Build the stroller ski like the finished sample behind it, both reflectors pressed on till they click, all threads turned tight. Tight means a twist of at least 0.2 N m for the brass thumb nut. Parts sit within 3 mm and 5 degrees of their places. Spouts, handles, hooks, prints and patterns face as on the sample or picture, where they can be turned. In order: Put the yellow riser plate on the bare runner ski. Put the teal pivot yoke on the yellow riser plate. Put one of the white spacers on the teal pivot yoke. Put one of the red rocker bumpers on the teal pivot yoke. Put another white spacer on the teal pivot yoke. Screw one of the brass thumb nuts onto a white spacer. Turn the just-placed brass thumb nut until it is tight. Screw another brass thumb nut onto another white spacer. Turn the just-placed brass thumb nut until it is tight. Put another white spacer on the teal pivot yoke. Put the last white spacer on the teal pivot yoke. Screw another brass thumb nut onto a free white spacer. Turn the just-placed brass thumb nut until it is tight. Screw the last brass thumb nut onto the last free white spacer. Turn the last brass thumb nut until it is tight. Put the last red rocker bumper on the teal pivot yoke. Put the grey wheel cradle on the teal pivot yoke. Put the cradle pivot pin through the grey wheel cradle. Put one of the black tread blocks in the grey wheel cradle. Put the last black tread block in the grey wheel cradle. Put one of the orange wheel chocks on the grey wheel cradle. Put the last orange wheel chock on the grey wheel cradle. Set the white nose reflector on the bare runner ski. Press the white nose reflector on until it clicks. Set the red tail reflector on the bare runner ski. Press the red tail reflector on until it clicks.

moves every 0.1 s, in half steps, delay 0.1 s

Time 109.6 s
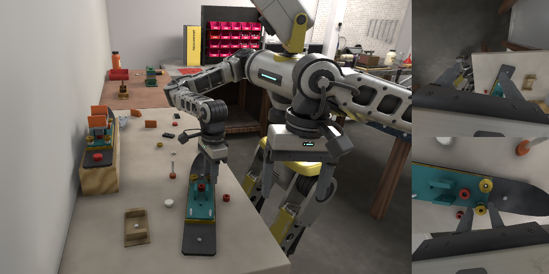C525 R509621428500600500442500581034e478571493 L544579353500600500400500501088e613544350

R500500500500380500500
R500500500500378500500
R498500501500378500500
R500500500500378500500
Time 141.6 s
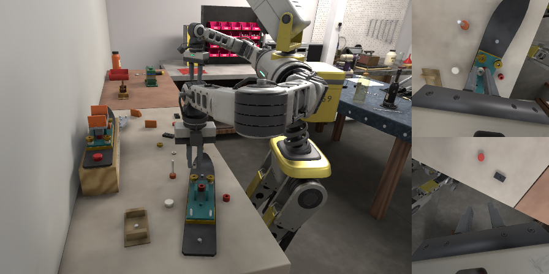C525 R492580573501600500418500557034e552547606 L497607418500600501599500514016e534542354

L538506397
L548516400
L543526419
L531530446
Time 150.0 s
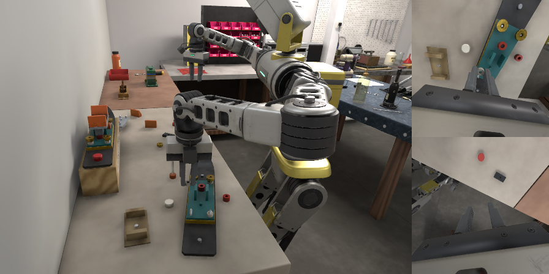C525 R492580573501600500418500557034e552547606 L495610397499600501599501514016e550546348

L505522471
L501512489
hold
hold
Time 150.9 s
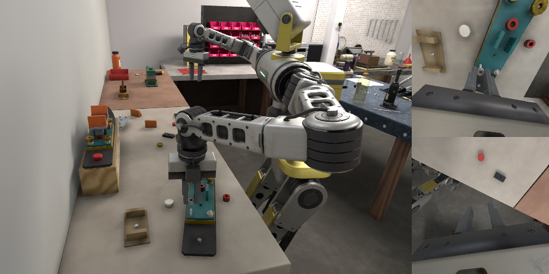C525 R492580573501600500418500557034e552547606 L496615391499600500599501514016e552548348

L501522497
L500524500
L500524500
L500524500
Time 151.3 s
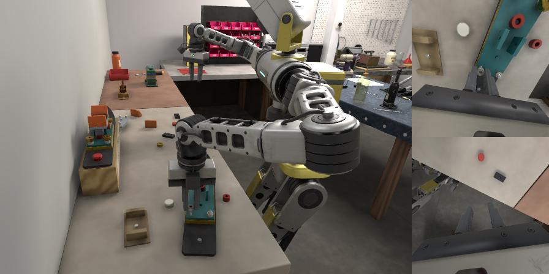C525 R492580573501600500418500557034e552547606 L496620391499600500599501514016e552549348

L500522500
L500516500
L498508501
hold
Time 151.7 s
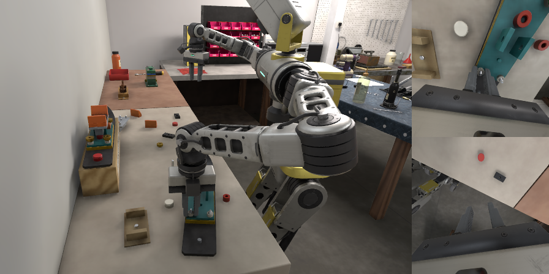C525 R492580573501600500418500557034e552547606 L496623391499600500599501514016e551549348

L500502500
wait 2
L500502500501500497512
hold
L500500500500500500500
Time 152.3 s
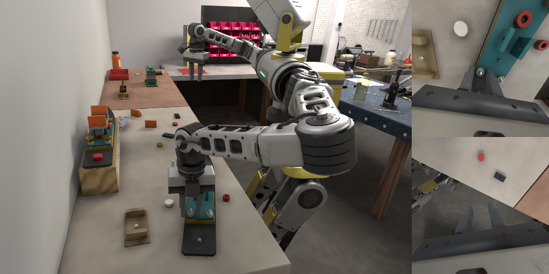C525 R492580573501600500418500557034e552547606 L496624391500600501599499514028e550549348

hold
L500490500
L500474500
L496452514500492500500
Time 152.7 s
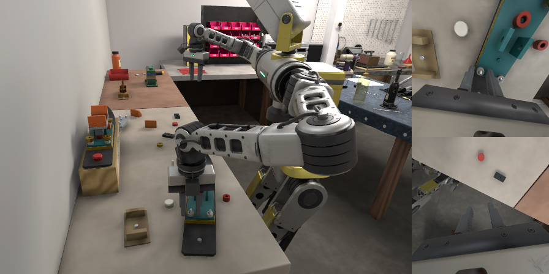C525 R492580573501600500418500557034e552547606 L496621391500600500599500514028e551549348

L488430535500480500500e477478507
L477432564500464500500e442470517
L467454593500448500500e409464532
L462478611499438498500e389466547
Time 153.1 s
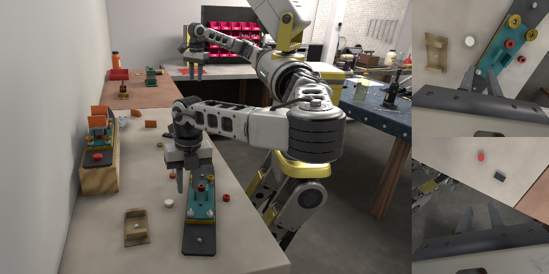C525 R492580573501600500418500557034e552547606 L491609404499600500592500538028e540543351

L460492616500432500500e387472560
L460500618500430500516e389478574
L460500618502432499500e397484584
L459500620502432499500e408484591
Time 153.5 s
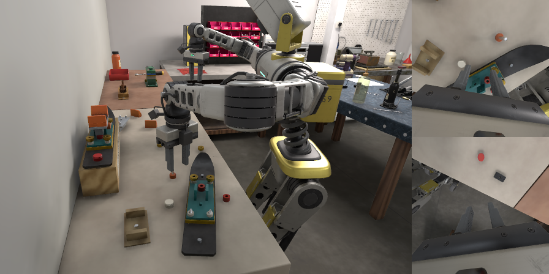C525 R492580573501600500418500557034e552547606 L482607429500600500563500578044e516538367

L461502620500432500500
L459500619501432502500
L459500619501430502500
L460500618502430499500
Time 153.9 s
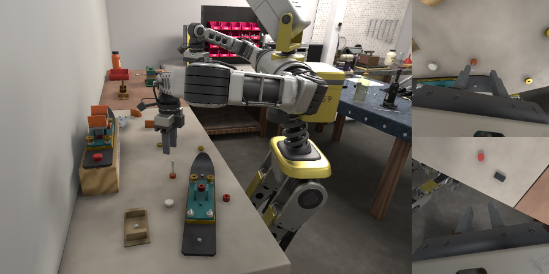C525 R492580573501600500418500557034e552548606 L474608455500600499517501599044e500537390

L459500619503432501500e459502614
L459512619501432502500e469506619
L459530619501432502500e477522625
L462550609500436500500e487542622
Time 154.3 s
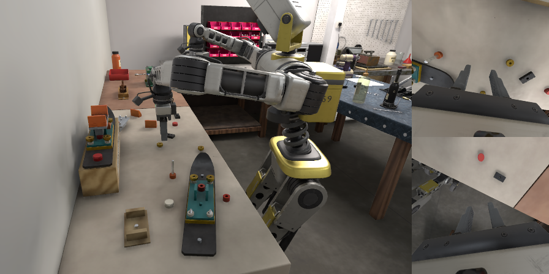C525 R492580573501600500418500557034e552547606 L465610480500600500467500594044e492539416

L464566596500442500500e498556612
L473562572501458502500e506548589
L483540539501476502500
L490518514501490502500
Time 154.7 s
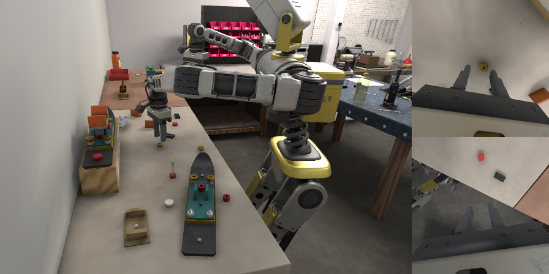C525 R492580573501600500418500557034e552547606 L460622497501600499439501579044e493548435

hold
hold
hold
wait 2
L499500498
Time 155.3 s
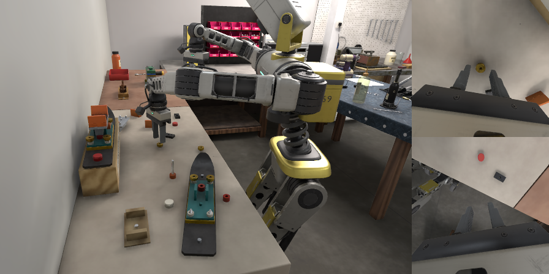C525 R492580573501600500418500557034e552547606 L459622497500600500438500579044e493549436

hold
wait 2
L501512502
L501526504
L501532504501500502500
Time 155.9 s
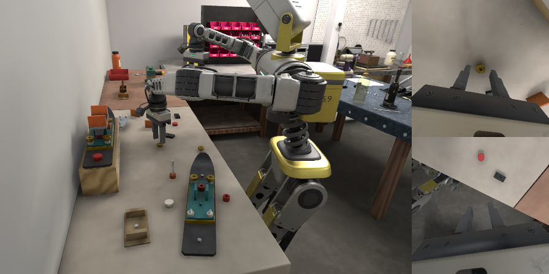C525 R492580573501600500418500557034e552547606 L459625497500600500438500579044e493551436

L501530502
L500518500
L500508500
hold
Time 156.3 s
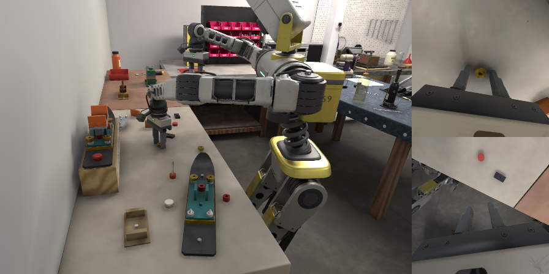C525 R492580573501600500418500557034e552547606 L459629497499600500438500579044e493553437

hold
hold
L500500500500500500460
L500500500500500500460
L500500500500500500460
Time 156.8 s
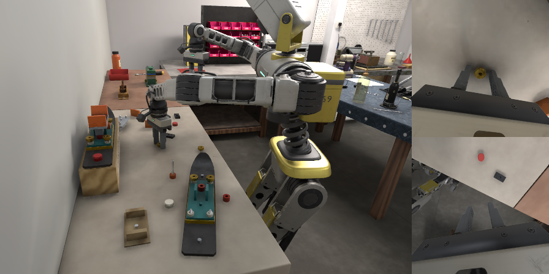C525 R492580573501600500418500557034e552547606 L459629497499600500438500579024e493553437

L500500500500500500490
L504490492500496500490
L509474476499492498490
L517448448499486498500
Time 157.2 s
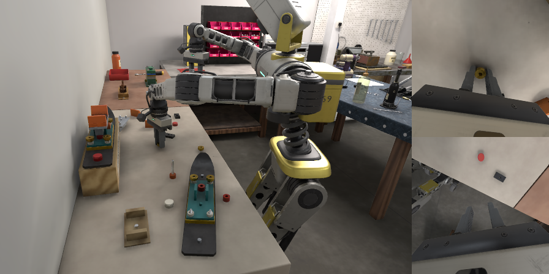C525 R492580573501600500418500557034e552547606 L460627495500600500436500577024e492551434

L526424418500478500500e493432401
L532416399500472500500e504424383
L538422391499470498500e516434381
L540444390499470498500e526448386
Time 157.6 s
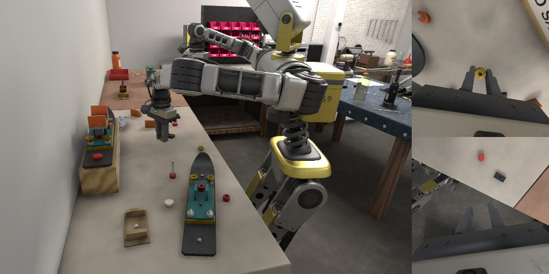C525 R492580573501600500418500557034e552547606 L467611475499600500423499564024e493537410

L538472389499468498500
L538492389499468498500
L538498389499468498500
L538500389499470498500
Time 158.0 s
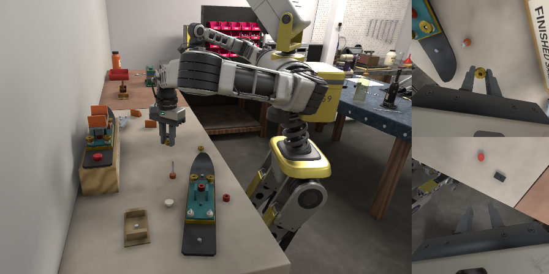C525 R492580573501600500418500557034e552547606 L475607452500600500410500544024e502533387

L538500389500470500500e565496403
L538502389500468500500e573498409
L538500389498468501500
L538500389497470499500
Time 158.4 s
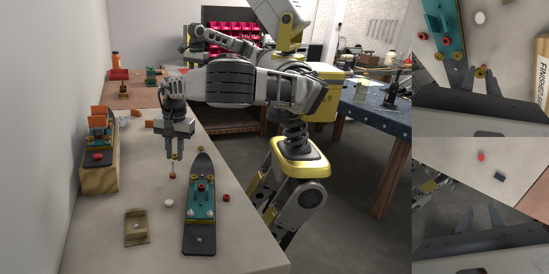C525 R492580573501600500418500557034e552547606 L483607428499600501403499522024e518533367

L536500390499470498500
L538500391499470498500
L538500391500470500500
L534510397498472501500
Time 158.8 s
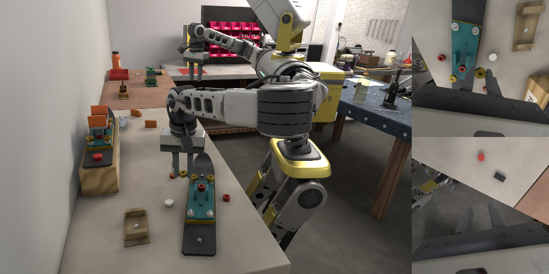C525 R492580573501600500418500557034e552547606 L491607404500600501400500500024e540540352

L529530409497474499500
L522536432499480498500
L513526462
L504512486498496501500
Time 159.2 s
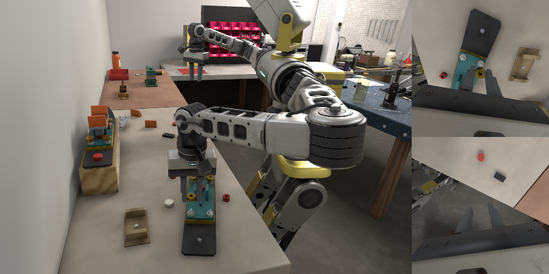C525 R492580573501600500418500557034e552547606 L497613390500600501401500486024e554547347

hold
L500500500500500500500
hold
hold
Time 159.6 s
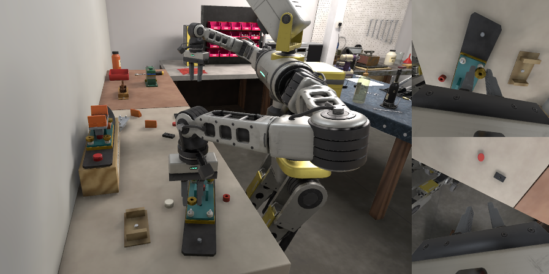C525 R492580573501600500418500557034e552547606 L497613389500600500401500486024e555547347

hold
hold
hold
L501500502
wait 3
L499500503500486500500
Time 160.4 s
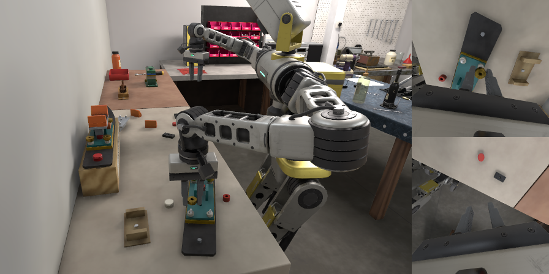C525 R492580573501600500418500557034e552547606 L497613389500600500401500486024e554547347

L499500504500470500500
L497498505500458500500
L497500505500450500500
L497508503500448500500
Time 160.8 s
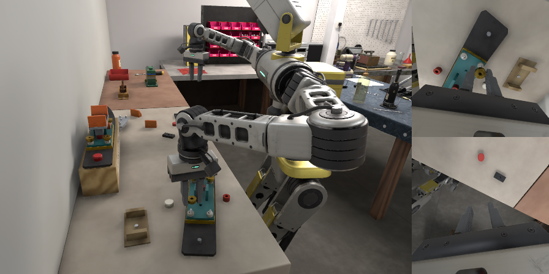C525 R492580573501600500418500557034e552547606 L496613390500600500409500458024e553547348

L497514503500454500500
L499520503500472500500
L501524502500488500500
L500524500
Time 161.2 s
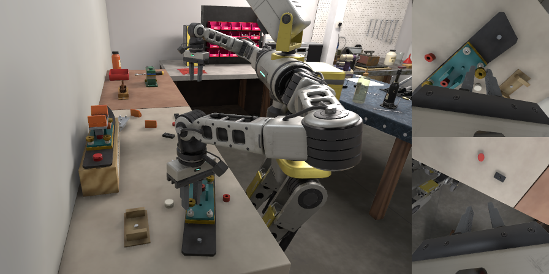C525 R492580573501600500418500557034e552547606 L496618391500600500421500438024e552547348

L500522500500506500500
L500514500500538500500
L500506500500574500500
L500502500500600500500
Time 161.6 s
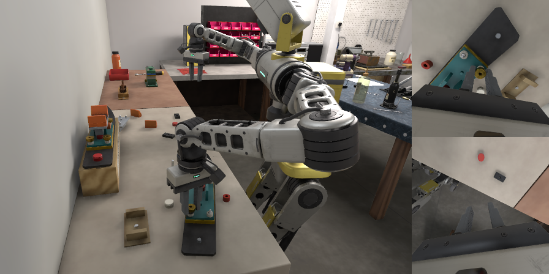C525 R492580573501600500418500557034e552547606 L496620391500600500408500462024e551547348

L500502500500614500500
L500502500500620500500
L500502500500622500500
L500502500500622500500e500496500
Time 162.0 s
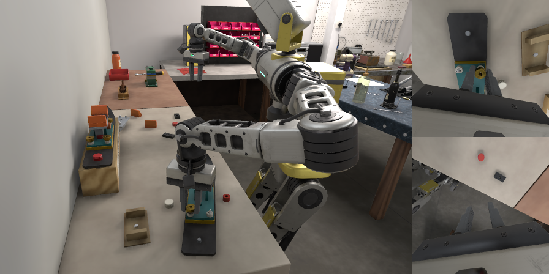C525 R492580573501600500418500557034e552547606 L496620391500600500411500546024e551548348

L500502500500622500500
L502502499500622500500
L502502499500622500500
L502500499500622500500
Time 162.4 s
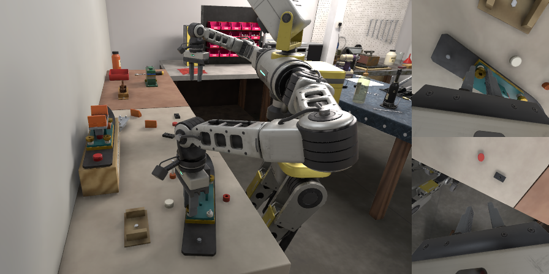C525 R492580573501600500418500557034e552547606 L496620391500600500481500598024e551548348

Re500502500 L502500499500622500500e500494500
L502500499500622500500
L500500500500622500500
L500500500500622500500
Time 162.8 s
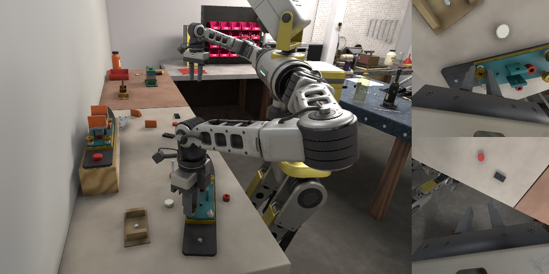C525 R492580573501600500418500557034e552547606 L496621391500600500565500576024e551547348

L499500498500622500500
L499500498500622500500
L499500498500622500500
Re500502500 L500500500500622500500e498494501
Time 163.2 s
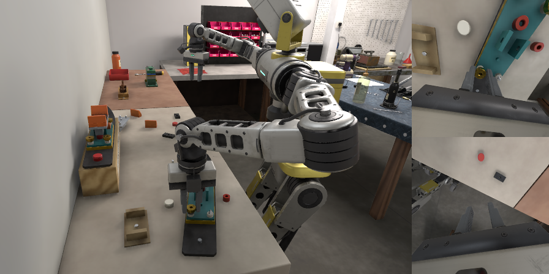C525 R492580573501600500418500557034e552547606 L496621391500600500600500496024e551548348

L500500500500622500500
L498500501500622500500
L498500501500620500500
L500500500500620500500
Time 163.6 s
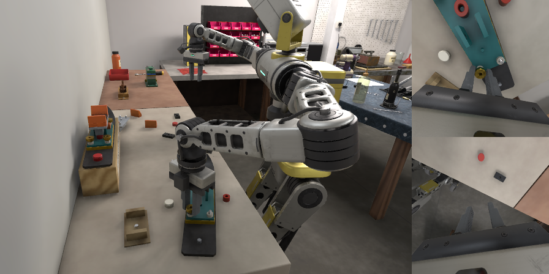C525 R492580573501600500418500557034e552547606 L496621391500600500560500420024e551547348

L500500500500622500500
Re500502500 L500500500500622500500e498494501
L500500500500616500500
L500500500500582500500
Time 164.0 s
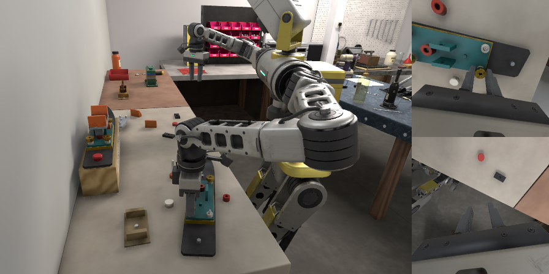C525 R492580573501600500418500557034e552547606 L496621391500600500476500403024e551547348

L501500502500546500500
hold
L501500502500506500500
hold
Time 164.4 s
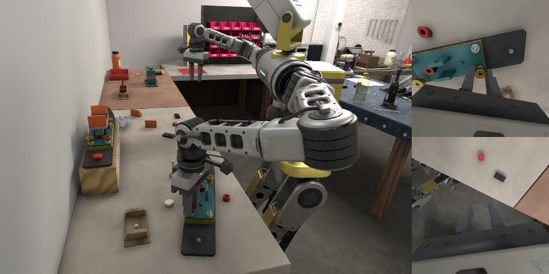C525 R492580573501600500418500557034e552547606 L496621391500600500456500410024e551547348

hold
L500500500500500500510
hold
hold
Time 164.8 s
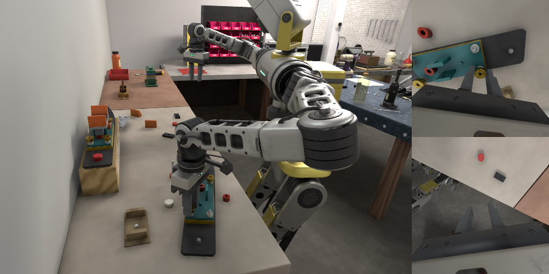C525 R492580573501600500418500557034e552547606 L496621391500600500456500410034e551547348

hold
L500500500500492500500
L500500500500450500500
L500500500500404500500
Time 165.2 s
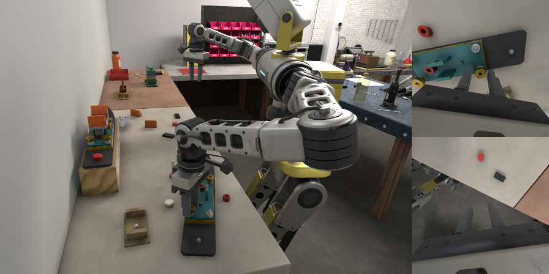C525 R492580573501600500418500557034e552547606 L496621391500600500470500405034e551547348

L500500500500382500500
L500500500500378500500
L500500500500378500500
L500500500500380500500
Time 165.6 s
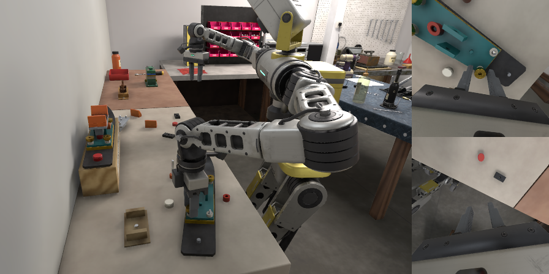C525 R492580573501600500418500557034e552547606 L496621391500600500555500416034e551548348

L500500500500380500500e499496503
L500500500500378500500
L500500500500378500500
L500500500500378500500
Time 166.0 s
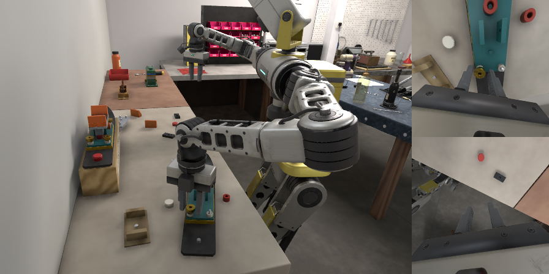C525 R492580573501600500418500557034e552547606 L496621391500600500600500490034e551547348

L500500500500378500500
L500500500500378500500
Re500502500 L499500498500378500500e498494501
L500500500500378500500
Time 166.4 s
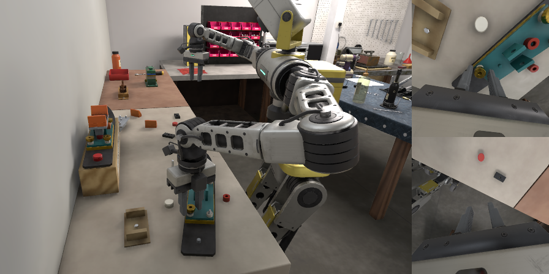C525 R492580573500600500418500557034e552547606 L496621391500600500569500572034e551547348

L498500501500378500500
L500500500502380499500
L500500500502380499500
L500500500500378500500
